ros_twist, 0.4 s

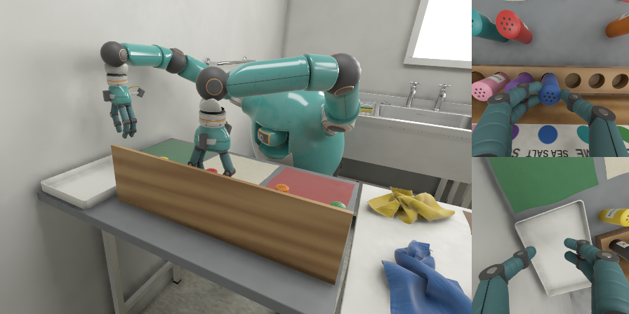R 638 -243 141, -2 -1 -100, -2 100 -1, 44, tips 0 -31 146, 12 29 147, -12 30 147. L 611 166 108, -2 0 -100, -26 97 0, 28, tips 0 23 145, 12 -21 146, -12 -23 146. Base. Camera 1008 612 425, -68 -63 -38, -70 72 5

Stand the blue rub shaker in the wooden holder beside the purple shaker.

right_twist: {linear: {x: 0.000, y: 0.000, z: 0.000}, angular: {x: 0.00, y: 0.00, z: 0.00}}
right_gripper: {position: 0.044}
right_thumb: {thumb_x: 0.000, thumb_y: 0.000, thumb_z: 0.000}
right_index: {index_x: 0.000, index_y: 0.000, index_z: 0.000}
right_middle: {middle_x: 0.000, middle_y: 0.000, middle_z: 0.000}
left_twist: {linear: {x: 0.000, y: -0.001, z: -0.028}, angular: {x: 0.00, y: 0.00, z: 0.00}}
left_gripper: {position: 0.012}
left_thumb: {thumb_x: 0.000, thumb_y: -0.007, thumb_z: -0.003}
left_index: {index_x: 0.000, index_y: 0.006, index_z: -0.002}
left_middle: {middle_x: 0.000, middle_y: 0.003, middle_z: -0.001}
cmd_vel: {linear: {x: 0.000, y: 0.000}, angular: {z: 0.000}}
